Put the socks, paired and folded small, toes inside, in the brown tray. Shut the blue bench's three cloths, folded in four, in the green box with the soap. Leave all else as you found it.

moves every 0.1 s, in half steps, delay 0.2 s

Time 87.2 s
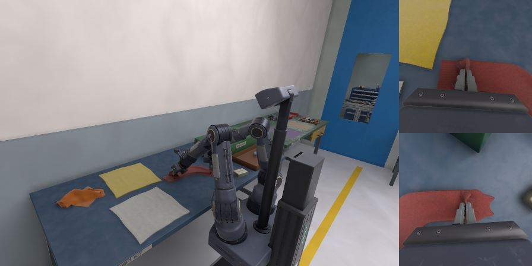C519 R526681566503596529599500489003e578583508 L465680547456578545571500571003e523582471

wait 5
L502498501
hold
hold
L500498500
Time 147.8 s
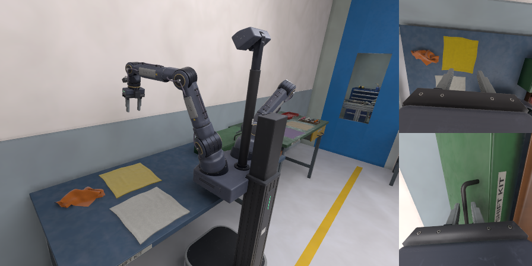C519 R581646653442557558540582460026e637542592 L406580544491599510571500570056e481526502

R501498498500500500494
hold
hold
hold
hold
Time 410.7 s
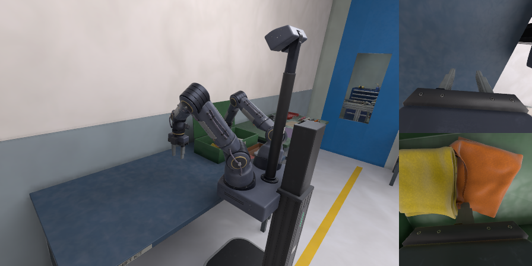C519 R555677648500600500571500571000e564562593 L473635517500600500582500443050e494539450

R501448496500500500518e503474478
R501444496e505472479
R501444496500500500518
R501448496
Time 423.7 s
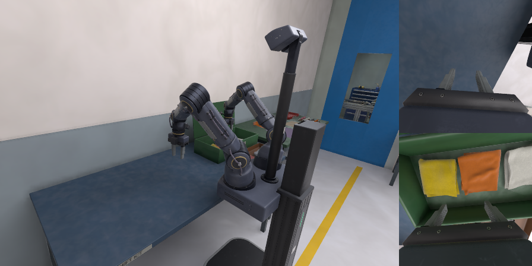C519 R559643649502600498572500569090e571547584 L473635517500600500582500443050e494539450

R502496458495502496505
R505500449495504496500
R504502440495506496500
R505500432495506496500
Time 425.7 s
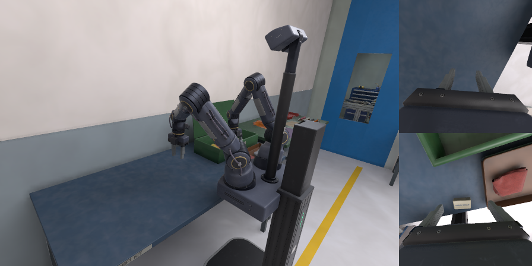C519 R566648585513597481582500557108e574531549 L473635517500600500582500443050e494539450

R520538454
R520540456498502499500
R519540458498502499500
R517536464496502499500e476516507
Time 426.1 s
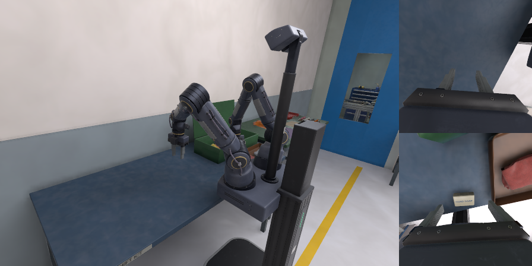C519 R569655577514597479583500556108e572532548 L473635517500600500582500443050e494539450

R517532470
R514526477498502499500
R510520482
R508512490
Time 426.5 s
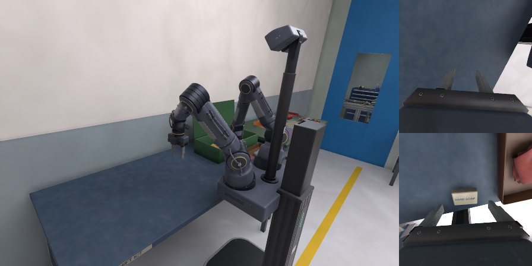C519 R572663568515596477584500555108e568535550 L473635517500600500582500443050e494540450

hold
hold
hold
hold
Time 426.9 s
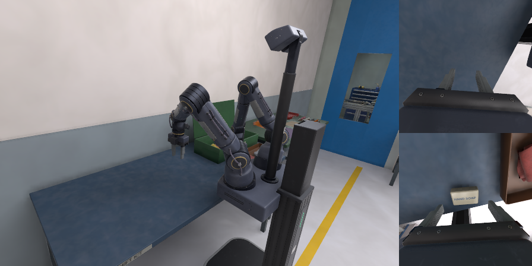C519 R573666567515596477584500554108e566536552 L473635517500600500582500443050e494540450

hold
R499500502
hold
R502500501
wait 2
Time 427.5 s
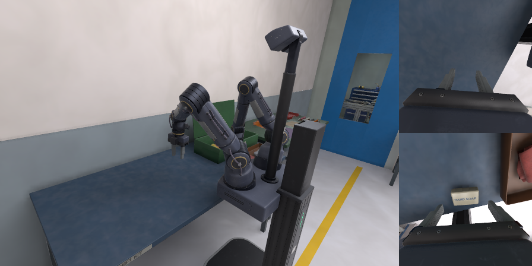C519 R573666567515596477584500554108e566537552 L473635517500600500582500443050e494540450

R503514497
R506530494
R507540492
R507540492
R507540492
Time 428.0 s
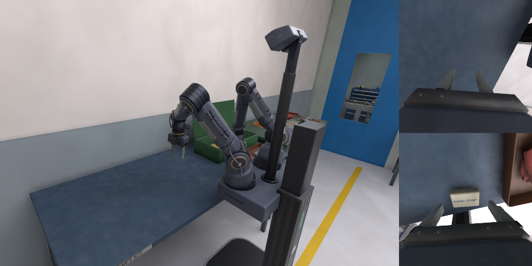C519 R574670566515596477584500554108e564538554 L473635517500600500582500443050e494540450

R507540492
R505536493
R504530495
R504522495
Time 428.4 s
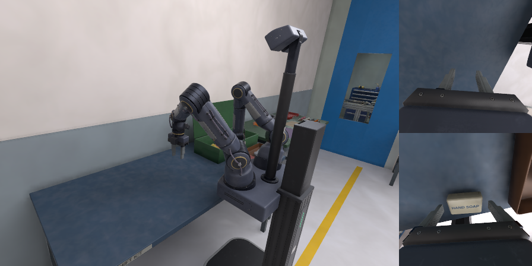C519 R575678564515596477584500554108e560545563 L473635517500600500582500443050e494539450

R503514497
R503506499
hold
R503500499
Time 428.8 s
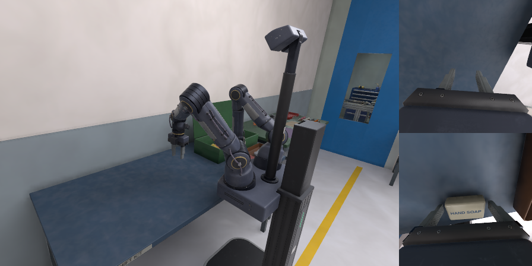C519 R575683564515596477584500554108e558549568 L473635517500600500582500443050e494539450

R503500499500500500496
hold
R502498501500500500496
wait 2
R503500499500500500496
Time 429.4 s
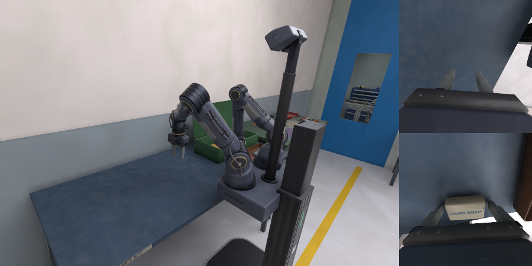C519 R575683564515596477584500554108e558549568 L473635517500600500582500443050e494539450

hold
R503500499500500500496
hold
R502500501500500500496
hold
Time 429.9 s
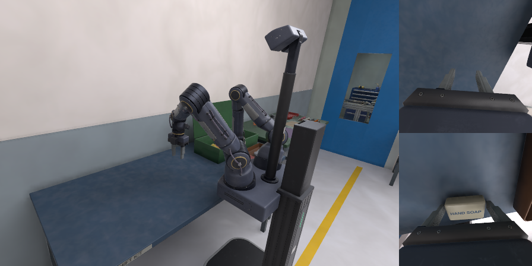C519 R575683564515596477584500554100e557549568 L473635517500600500582500443050e494539450

R502500501500500500496
hold
R503498499500500500496
hold
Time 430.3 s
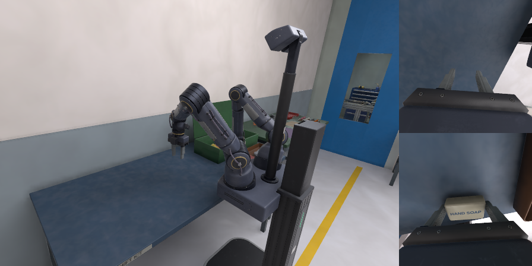C519 R575683564515596476584500554092e557549568 L473635517500600500582500443050e494539450

R503500499501500503496
R502500501
R502500501500500500496
hold
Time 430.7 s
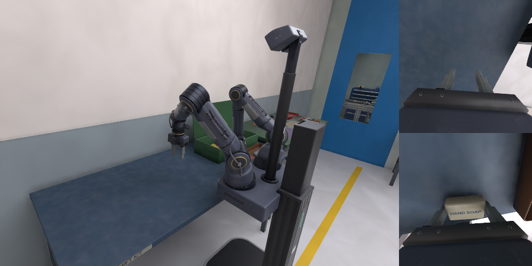C519 R575683564515596477584500554085e558549569 L473635517500600500582500443050e494539450

R503500499500500500496
R503500499500500500505
hold
hold
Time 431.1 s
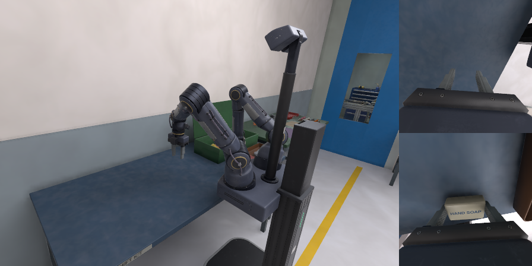C519 R575683564515596477584500554085e558549569 L473635517500600500582500443050e494539450

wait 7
R502486501
R501472503
R498460506
R495456507e515468450
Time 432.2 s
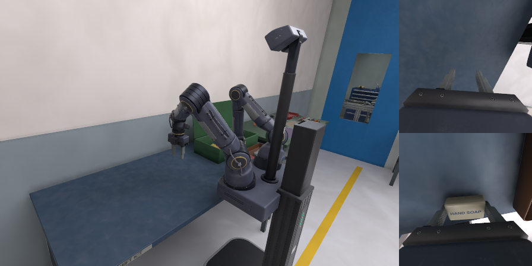C519 R575683564515596477584500554085e558548568 L473635517500600500582500443050e494540450

R492452512500498500500e518468449
R491450514e522468450
R490450516500498500500e526470456
R490450518e527474461
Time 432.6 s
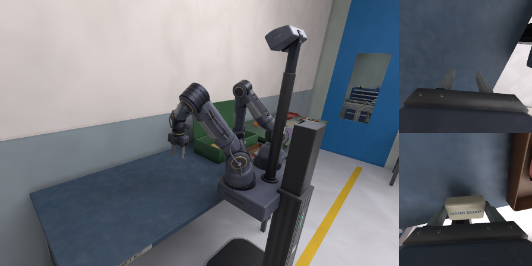C519 R574673565515596477584500554085e562541558 L473635517500600500582500443050e494539450

R489452519500498500500e524478468
R486454521
R486458523500496500500
R484458528
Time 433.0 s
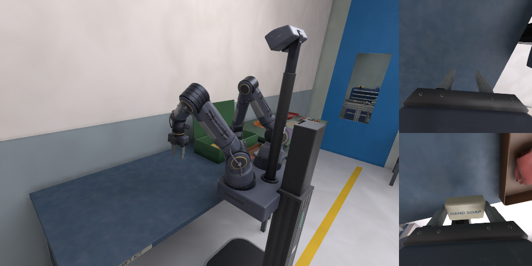C519 R571663569515596477583500555085e567535550 L473635517500600500582500443050e494539450

R484458535500496500500
R481458542500496500500
R478458550500496500500
R477460553500496500500
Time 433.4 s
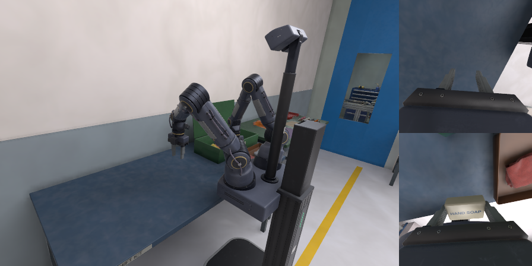C519 R568654575516596477582500557085e571532547 L473635517500600500582500443050e494539450

R476464555500494500500e493506514
R476470555500494500500e488510517
R476478555500494500500e484514522
R479486554500494500500
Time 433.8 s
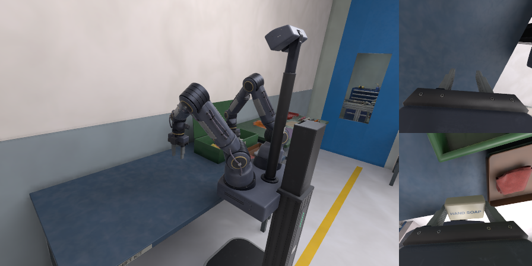C519 R563646586517596478580500560085e572532549 L473635517500600500582500443050e494539450

R478494556500494500500
R478498558501494503500
R476502562501494503500
R476502564500492500500
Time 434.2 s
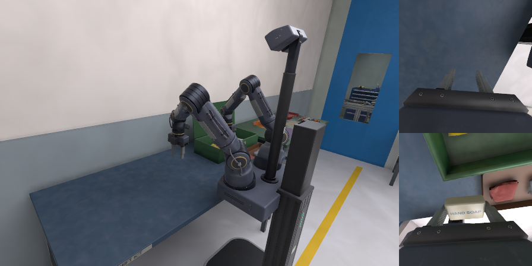C519 R558643596518596478577500563085e569535555 L473635517500600500582500443050e494539450

R475504565500492500500
R476506564500492500500e473536541
R480506557502494501500e475534536
R485506550502494501500e480532533
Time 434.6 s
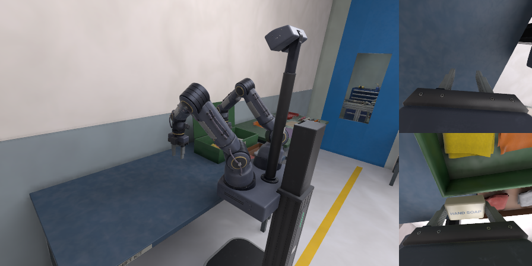C519 R552643611519596479574500568085e564541563 L473635517500600500582500443050e494539450

R489508537
R496510524499498502500
R499512515
R504518508
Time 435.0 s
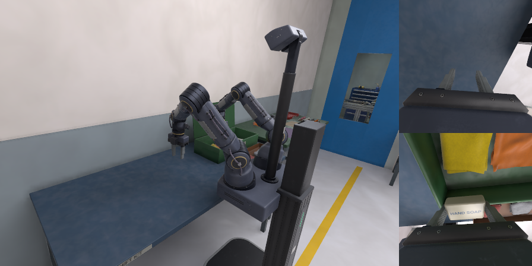C519 R548645621520596480571500570085e560547570 L473635517500600500582500443050e494539450

R506528502
R506536500
R506540502
R506542502
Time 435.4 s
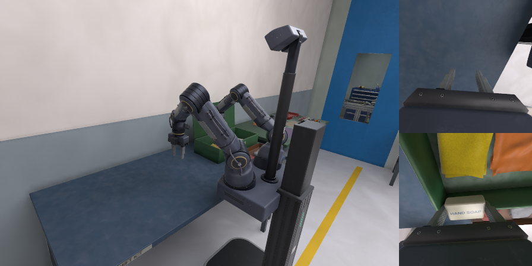C519 R548648623519596480571500571085e559550573 L473635517500600500582500443050e494539450

R504546501
R504548501
R504546501
R504540499e482528509
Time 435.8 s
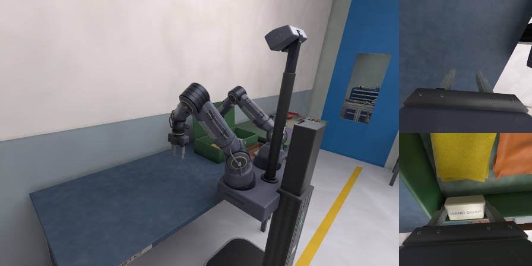C519 R549658624519596480571501571085e557554576 L473635517500600500582500443050e494539450

R503534499e483526505
R503526499e489520507
R503514499e496512505
Re499504502
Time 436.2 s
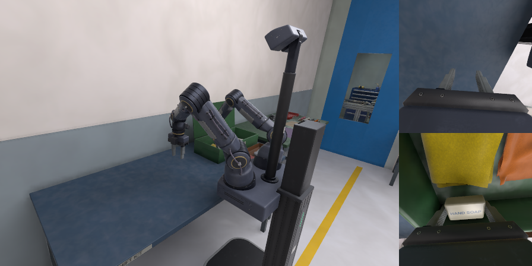C519 R549667624519596480571501571085e554560578 L473635517500600500582500443050e494539450

R502498501
hold
R503500499
R503506499
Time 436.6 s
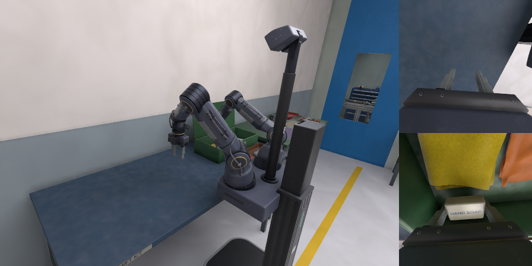C519 R549670624519596480571501571085e554561579 L473635517500600500582500443050e494539450

R503512497
R505518498
R506520496
R506522496
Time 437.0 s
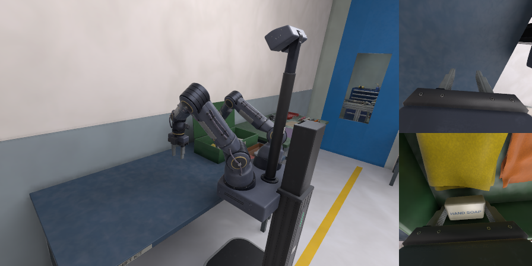C519 R549671624519596480571501571085e553562579 L473635517500600500582500443050e494539450

R503524497
R503524497
R505520498
R505516498
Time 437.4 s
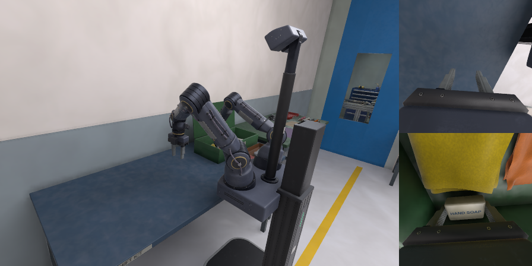C519 R550676623519596480571500571085e552564581 L473635517500600500582500443050e494539450

R503512497
R503506497
hold
hold
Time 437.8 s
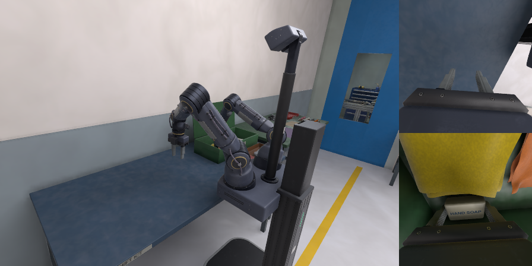C519 R551680623519596480571501571085e552566582 L473635517500600500582500443050e494539450

R503504499500500500517
hold
hold
hold
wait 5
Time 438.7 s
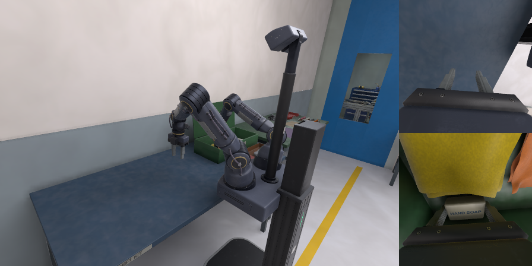C519 R551680623519596481571500571089e552566582 L473635517500600500582500443050e494540450

hold
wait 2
R501494498
R500488500
R499476502
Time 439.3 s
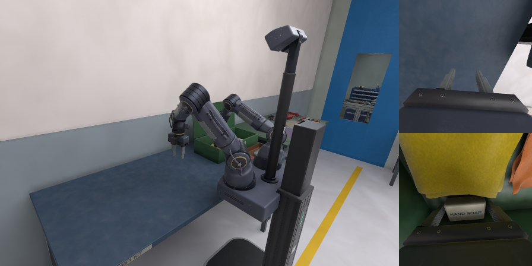C519 R551680622519596481571500571102e552567582 L473635517500600500582500443050e494539450

R498464506
R495452507
R495446509
R495444509
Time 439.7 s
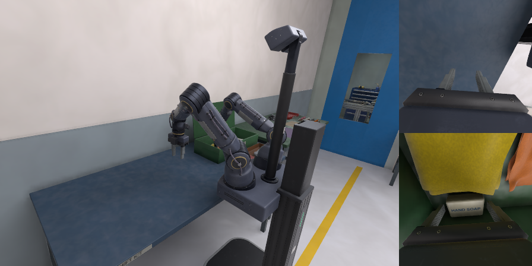C519 R550676623519596481571500571102e553564581 L473635517500600500582500443050e494539450

R495444509e506480489
R496444511500500500494
R497444516501504503500
R497442520503508503488
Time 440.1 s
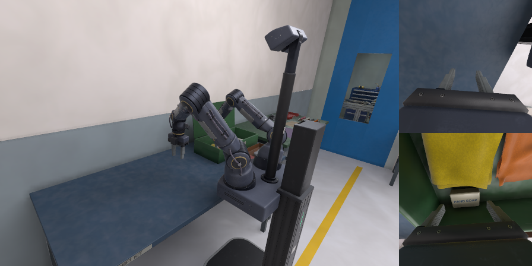C519 R549665625519596481571500571102e555558578 L473635517500600500582500443050e494539450

R500438525502512505500
R501438528504516508493
R504438531505520510500
R504438531505520510494
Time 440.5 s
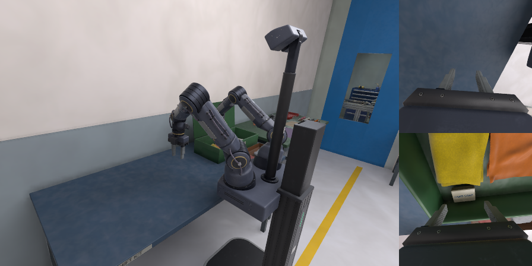C519 R548653629516597481574501567090e559553577 L473635517500600500582500443050e494539450

R504442531506520508500e519484500
R503452527506518508493
R503460522504514508500
R504474514502510505500
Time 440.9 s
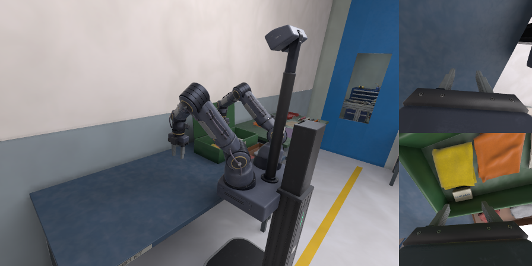C519 R548640636507598483583503556077e564548578 L473635517500600500582500443050e494539450

R504488508
R502496501
hold
hold
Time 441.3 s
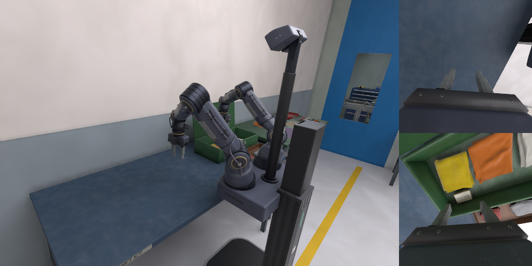C519 R548635639502599485587506550070e567546578 L473635517500600500582500443050e494539450

hold
R505490504502506501497
R507480511501514503494
R507472515503518503500
R509468518503522503491
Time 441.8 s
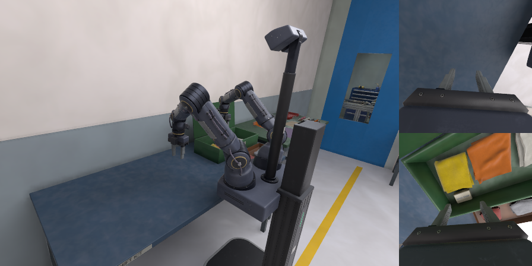C519 R549634639502599485587505548070e567546578 L473635517500600500582500443050e494539450

R509464518502524505500
R510462520502524505496
R511460523504526506500
R512456525505528504497
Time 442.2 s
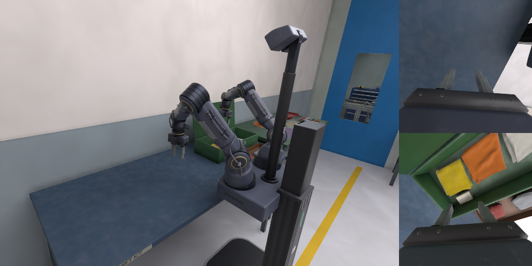C519 R550628643497599487593507535061e570544578 L473635517500600500582500443050e494539450

R512454525504530506500e506496500
R512452525504532506497e506496502
R512452525504532506500
R512450527504534506496
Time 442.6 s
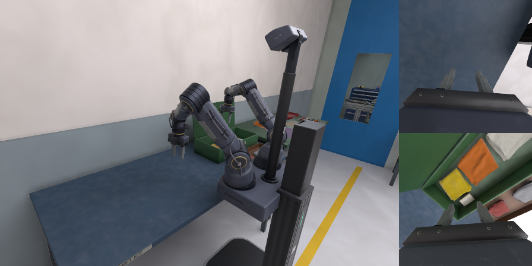C519 R552618649491599492599510513051e572542579 L473635517500600500582500443050e494539450

R513450528504532506500
R512450527504534506497
R513448528504534506500
R512450527504534506497
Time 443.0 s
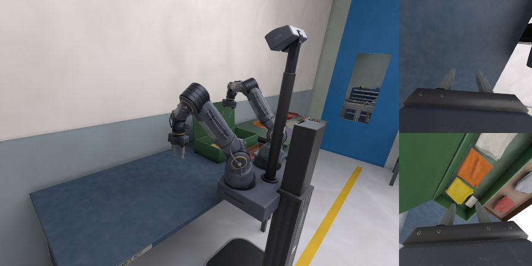C519 R554608655486599498599514490044e575540579 L473635517500600500582500443050e494539450

R513450528504532506500
R512452525504532506497
R512452525504532506500
R511454523504530506496
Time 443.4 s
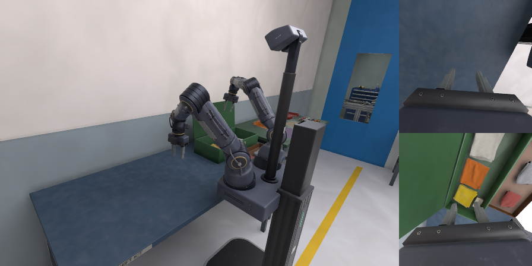C519 R557597661482598505593518467038e578539580 L473635517500600500582500443050e494539450

R510456525504528506500
R511458523505526504497e499506510
R510462520505524504500
R509466518503522503497
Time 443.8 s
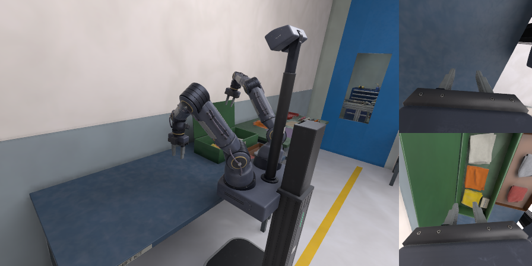C519 R559588666480597512583523449031e580539581 L473635517500600500582500443050e494539450

R509468516502522505500
R508474513502518505496
R507478511503514503500
R506482508502512501500
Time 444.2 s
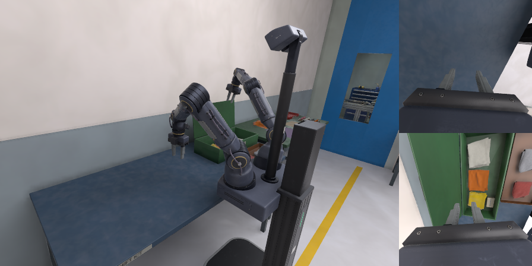C519 R560581670480597517573526437024e580540583 L473635517500600500582500443050e494539450

R504488506
hold
hold
hold
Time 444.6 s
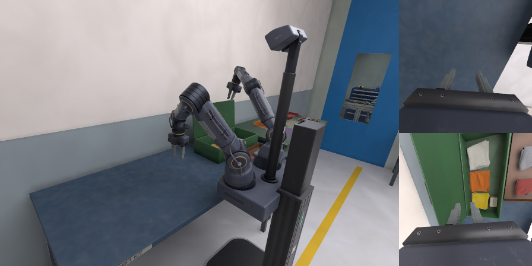C519 R561578672481596519568527432024e581541585 L473635517500600500582500443050e494539450

hold
hold
R501498496
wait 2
R503498499
hold
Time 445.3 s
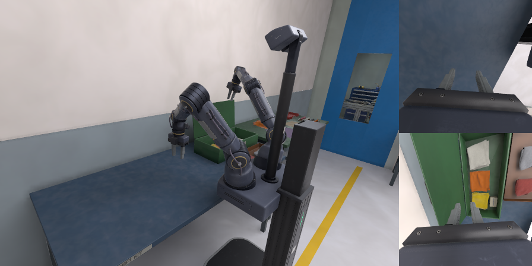C519 R561578672481596519568527432024e581540585 L473635517500600500582500443050e494539450

B501500500
B508500500
B521500500
B536499500
R494504504500500500500 B548499500
B557499500
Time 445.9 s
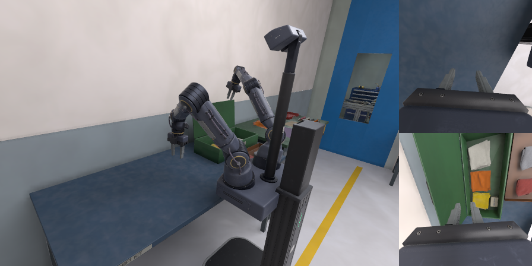C519 R559578673480596520568528432024e578541587 L471634519500600500582500443050e491539453

B559499500
B556499500
B550499500
B541499500
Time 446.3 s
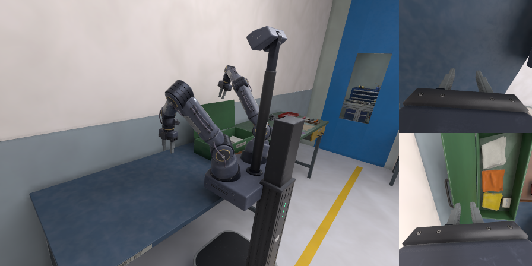C519 R542579690480596519568527432024e563541603 L455635536500600500582500443050e476539469

B527500500
B512500500
hold
hold
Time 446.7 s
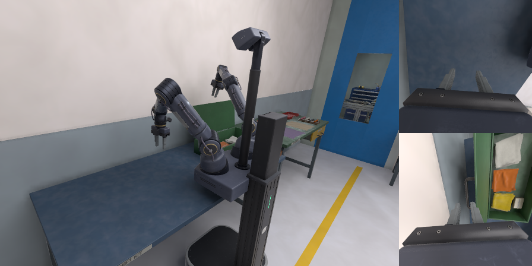C519 R531579702481596519568527432024e551540615 L444635547500600500582500443050e464539481

hold
hold
hold
hold
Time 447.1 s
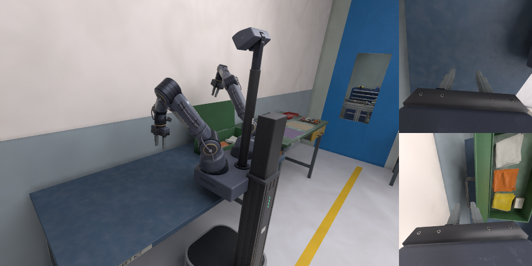C519 R531578702480596520568528432024e551540615 L444634548500600500582500443050e464539482

hold
R500506500498500499500
R499516502497500497500
R499524504496500494500
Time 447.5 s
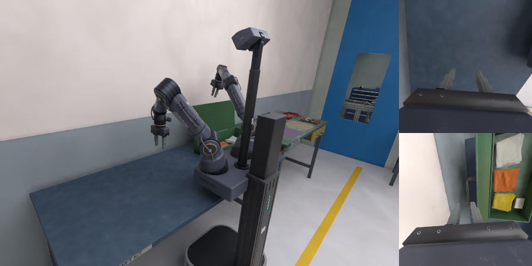C519 R530578703480596519568528432024e550540616 L443635548500600500582500443050e464539482

R499526504496500494500
R499530504495500496500
R499530504495500496500
R499532504494500494500
